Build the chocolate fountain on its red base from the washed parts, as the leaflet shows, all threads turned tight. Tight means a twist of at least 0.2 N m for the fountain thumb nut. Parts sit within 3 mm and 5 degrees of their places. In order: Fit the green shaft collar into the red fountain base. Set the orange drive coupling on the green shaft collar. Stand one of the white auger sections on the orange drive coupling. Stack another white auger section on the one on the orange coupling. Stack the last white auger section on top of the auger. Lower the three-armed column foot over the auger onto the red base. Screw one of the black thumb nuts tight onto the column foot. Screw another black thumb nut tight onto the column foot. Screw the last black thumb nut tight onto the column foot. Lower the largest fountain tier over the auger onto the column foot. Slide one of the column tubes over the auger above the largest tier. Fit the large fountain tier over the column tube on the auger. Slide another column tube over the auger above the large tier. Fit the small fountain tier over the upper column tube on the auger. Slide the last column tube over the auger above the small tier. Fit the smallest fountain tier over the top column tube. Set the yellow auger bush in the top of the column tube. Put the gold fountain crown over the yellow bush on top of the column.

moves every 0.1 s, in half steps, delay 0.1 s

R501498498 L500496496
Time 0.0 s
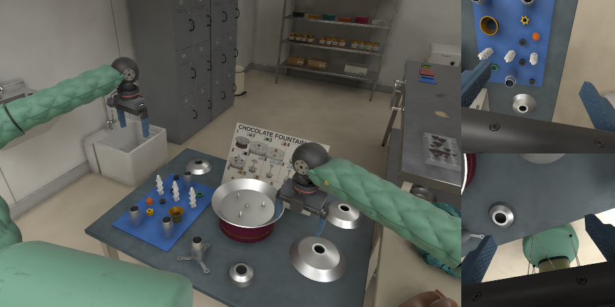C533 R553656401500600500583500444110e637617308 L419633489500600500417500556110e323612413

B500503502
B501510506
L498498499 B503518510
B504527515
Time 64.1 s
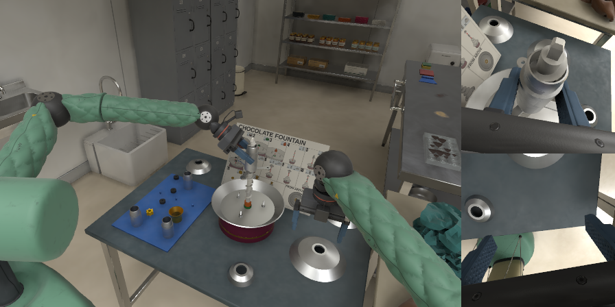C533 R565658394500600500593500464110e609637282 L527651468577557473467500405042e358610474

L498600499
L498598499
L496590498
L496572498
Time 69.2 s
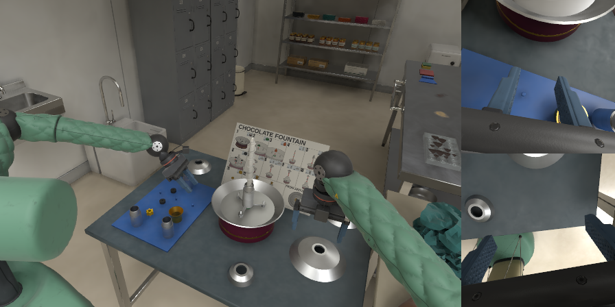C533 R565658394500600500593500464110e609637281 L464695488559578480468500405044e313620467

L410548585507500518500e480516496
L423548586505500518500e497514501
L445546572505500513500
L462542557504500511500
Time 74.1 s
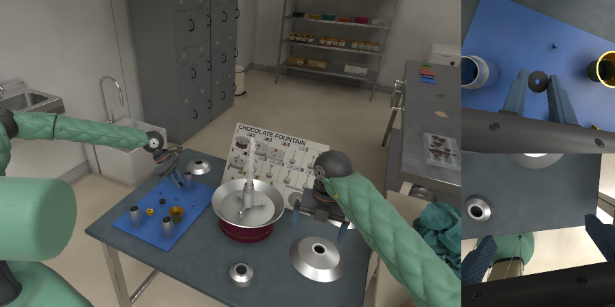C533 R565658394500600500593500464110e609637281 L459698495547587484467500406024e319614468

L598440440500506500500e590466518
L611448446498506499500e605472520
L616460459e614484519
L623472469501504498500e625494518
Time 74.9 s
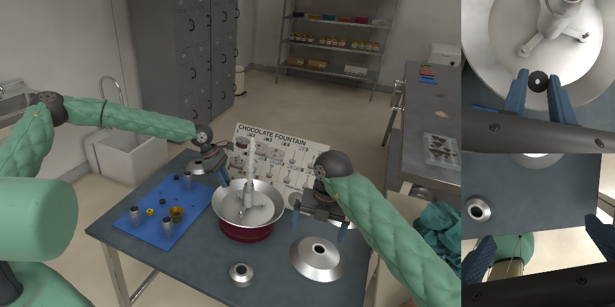C533 R565658394500600500593500464110e609637282 L509685480545587480460499409024e364608474

L533526505e550532506
L507522503
L497510501
hold
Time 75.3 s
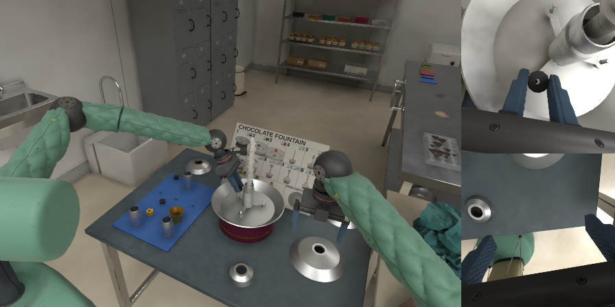C533 R565658395500600500593500464110e609637282 L516691481545587479459500409024e369611474

hold
hold
hold
L496498500
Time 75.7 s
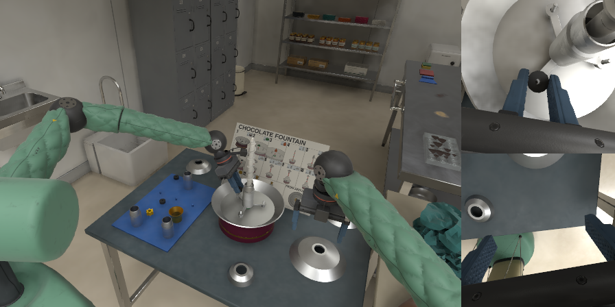C533 R565658394500600500593500464110e609637282 L516692481546587479459500409024e369611474

L496500500
L498504499
L498506499
L498506499
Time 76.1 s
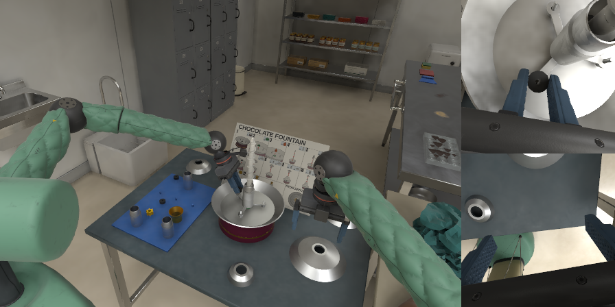C533 R565658394500600500593500464110e609637282 L516693481546587479459500409024e369612475

L496504498
L496504498
L498504499
L498504499
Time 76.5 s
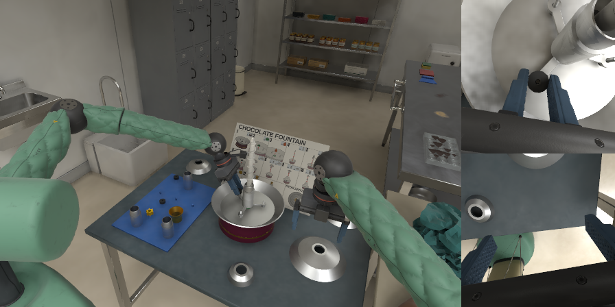C533 R565658394500600500593500464110e609637282 L516695482546587479459500409024e369613475

L498502499
L498500499
hold
hold
L498498499
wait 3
L498498499500500500510
hold
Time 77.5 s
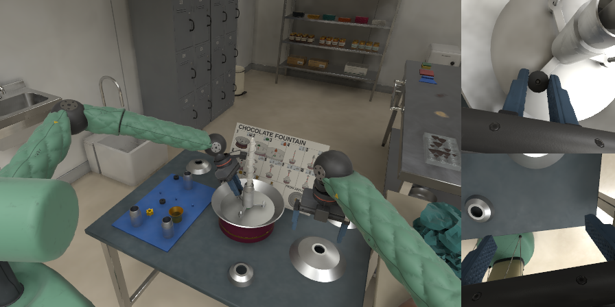C533 R565658394500600500593500464110e609637282 L516695481545587479459500409024e369614475

L500500500
L506504501
L503506503
L483502510503500499492
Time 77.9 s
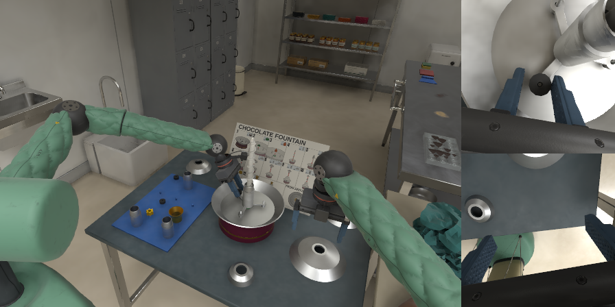C533 R565658394500600500593500464110e609637282 L517697482545587479459500409034e371615475

L469498511
L474496500
L492496492500498500500
L516498483
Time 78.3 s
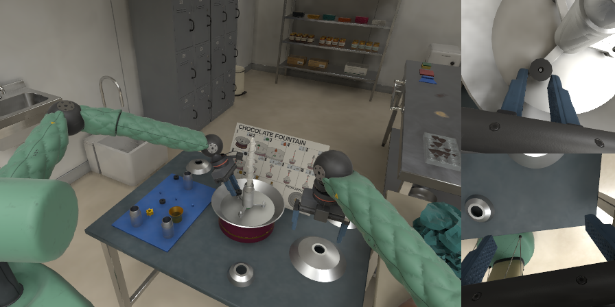C533 R564657394500600500593500464110e609637282 L513697483546587480459501409027e366615475

L531498479
L534496482e546508499
L522496490e538508499
L500496504
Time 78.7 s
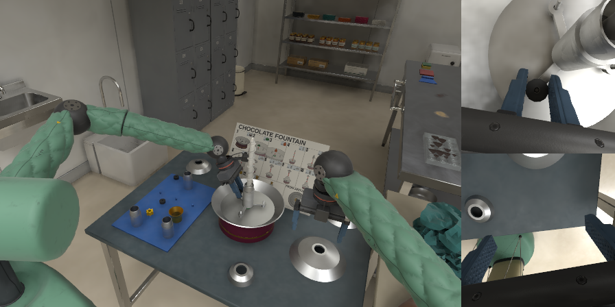C533 R565658394500600500593500464110e609637282 L519697480545587480460500409026e372614475

L480496515
L467496520
L466496518
L475496507
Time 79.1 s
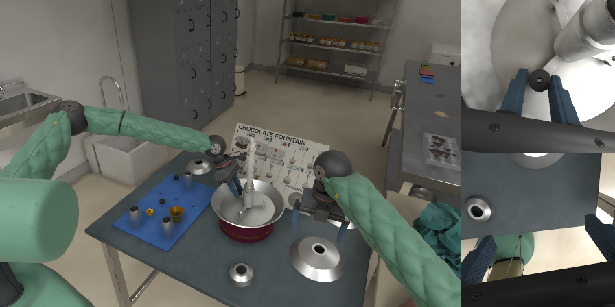C533 R565658394500600500593500464110e609637282 L515697482546587480459500409027e369614475

L492496492
L516496483
L531496479
L532496481e546508499
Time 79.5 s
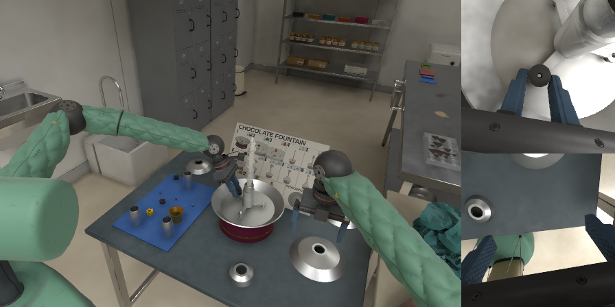C533 R565658395500600500593500464110e609637282 L516697481546587480460500408027e370614475

L521496492e533510499
L500496504e516516503
L479496517e491518505
L466496522e481514505
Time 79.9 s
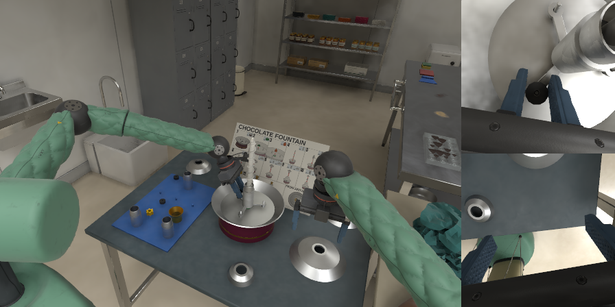C533 R565658394500600500593500464110e609637282 L518697481545587480459500409027e372614475

L463496519
L475496507
L492496492
L516496483
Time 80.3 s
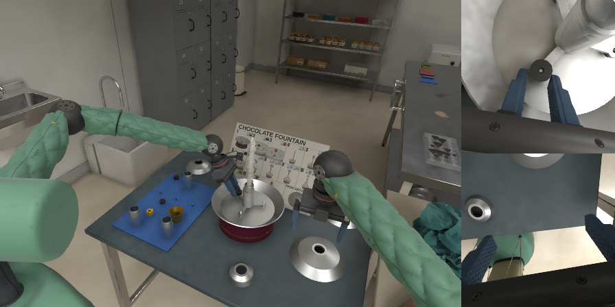C533 R565658395500600500593500464110e609637282 L513697483546587480460500409027e367614475

L531496479
L532496481
L519496491
L498496505
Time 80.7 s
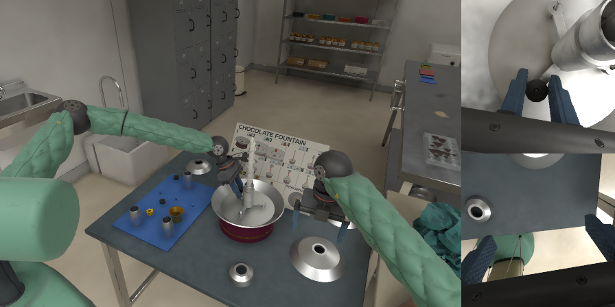C533 R565658394500600500593500464110e609637282 L519697480545587480460500409026e372614475

L479496517
L467498520e485512504
L465498520e483510504
L475496507e490508502
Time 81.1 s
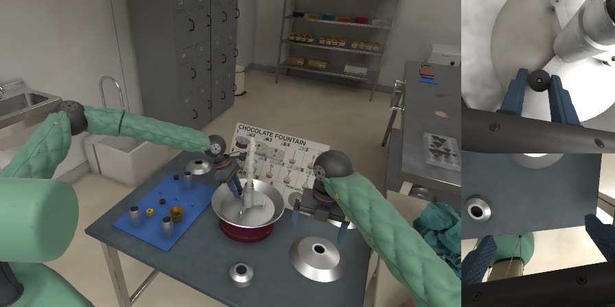C533 R565657394500600500593500464110e609637282 L514697483546587480459500409027e368615475

L492496492e506504501
L516496483e529504499
L531496479e542508499
L532496481e544512500
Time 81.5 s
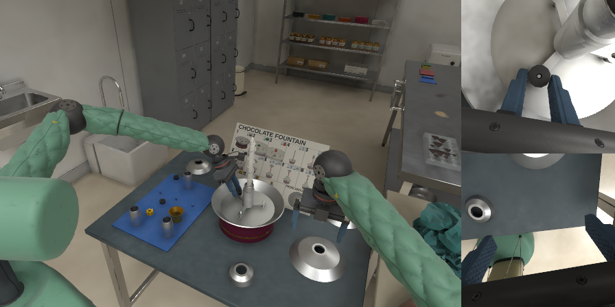C533 R565658395500600500593500464110e609637282 L516697481546587480460501408027e370613475

L521496492e532516501
L498496505e512516503
L479498517
L466498522
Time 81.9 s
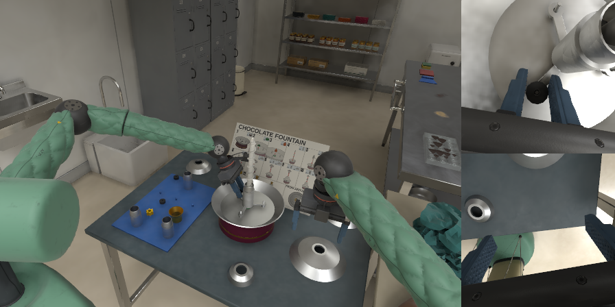C533 R565658394500600500593500464110e609637282 L518697481545587480459500409027e372614475

L466498518
L476498505
L492496492
L514496482
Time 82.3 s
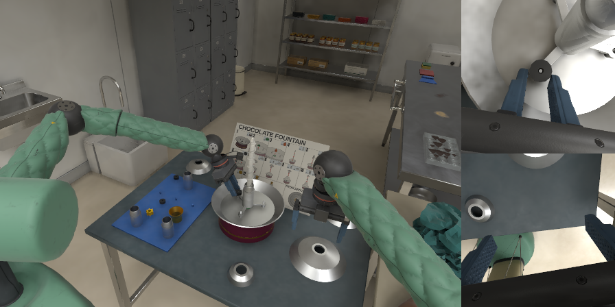C533 R565658395500600500593500464110e609637282 L513697483546587480460500409027e367614475

L531496479
L532496481
L518496493e533510499
L500496504
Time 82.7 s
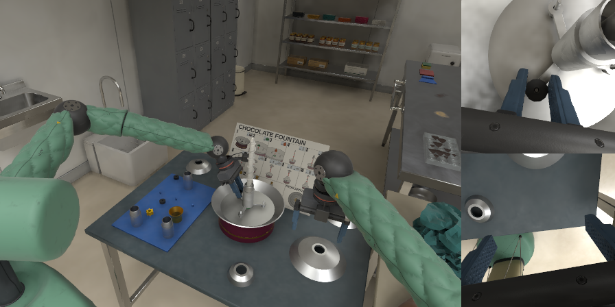C533 R565658394500600500593500464110e609637282 L519697480545587480460500409026e372614475

L480496515
L466496522
L463496519
L475496507
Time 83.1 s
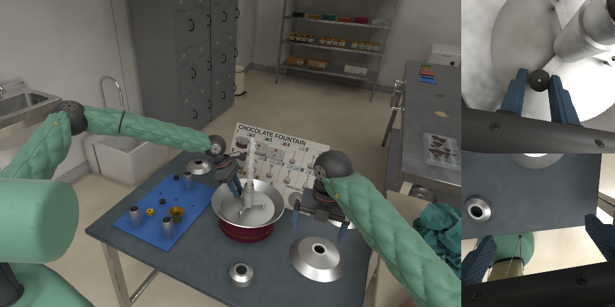C533 R565658394500600500593500464110e609637282 L514697483546587480459500409027e367615475

L494496493
L517496481
L527496479e538504499
Le530506500
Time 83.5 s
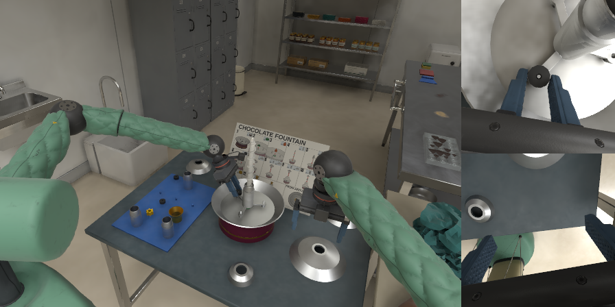C533 R565658395500600500593500464110e609637282 L516697481546587481460501408027e370614475

hold
hold
hold
L510496491
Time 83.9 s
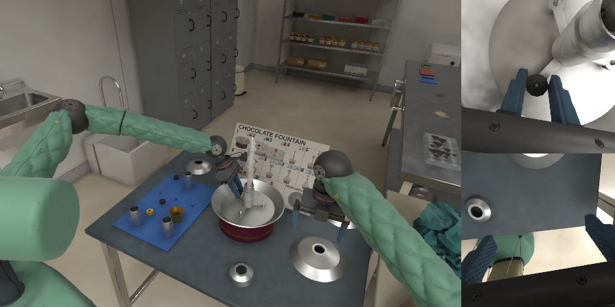C533 R565658394500600500593500464110e609637282 L517697481546587481460501408027e370613475

L518496493
L506498501
L486498511
L470498519
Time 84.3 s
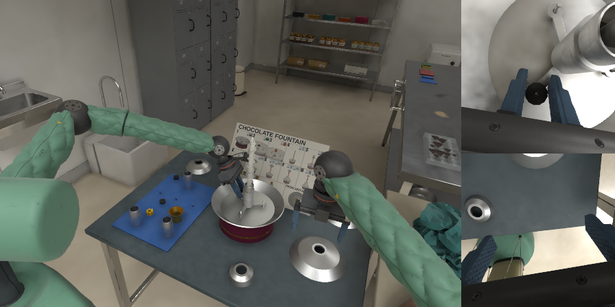C533 R565658394500600500593500464110e609637282 L518697481545587480459500409027e371614475

L463498521
L469498511
L485498495e502504501
L509498484e527500499
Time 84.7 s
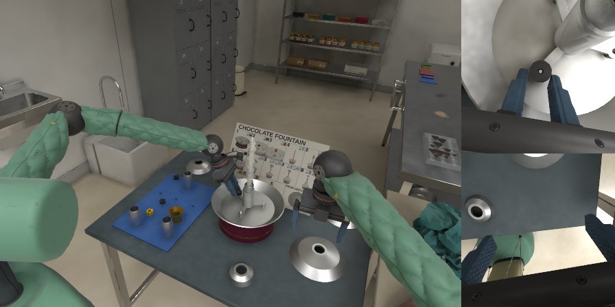C533 R565658395500600500593500464110e609637282 L513697483546587480460500409027e367614475

L527496479e540502498
L532496481
L525496487
L506496501
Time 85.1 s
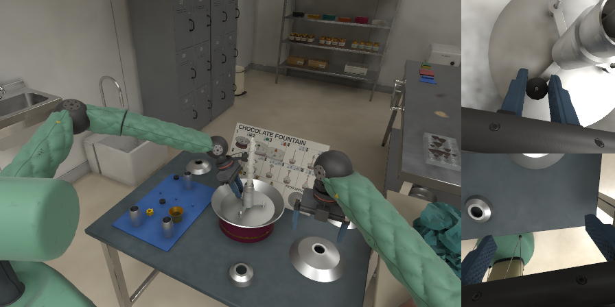C533 R565658394500600500593500464110e609637282 L519697480545587481460501408026e372613475

L485496513
L470496519
L463496521
L469496511
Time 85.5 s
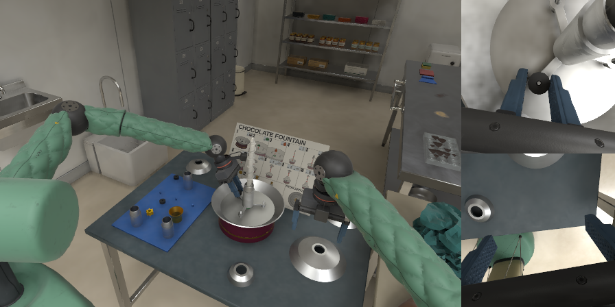C533 R565658394500600500593500464110e609637282 L514697482546587480459500409027e368615475

L486496496
L509496484e524502500
L529498480e540502498
L533496480
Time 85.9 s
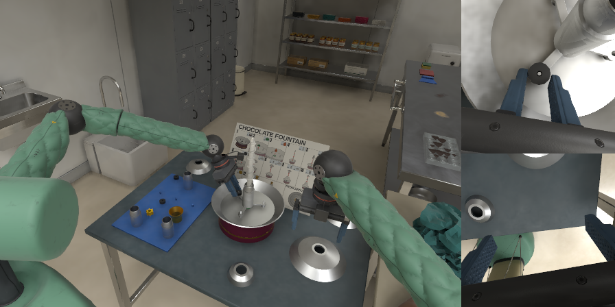C533 R565658395500600500593500464110e609637282 L516697481546587480460501408027e369613475

L527496488
L506496501
L485496513
L467496520
